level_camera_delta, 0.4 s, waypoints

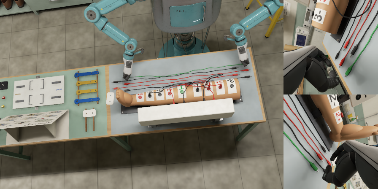R -336 1742 712, -42 91 -4, 0 -4 -100, 8, tips 17 30 106, 18 63 107, 7 43 75. L 416 1738 766, 44 90 0, -2 1 100, 7, tips 18 -31 106, 18 -63 107, 6 -43 74. Base. Camera 1808, -12 94 31, 99 13 0

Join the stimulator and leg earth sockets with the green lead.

R496556503505494505501t500500500i500499500m500500500 L503551502501495498501t500500500i500500500m500500500
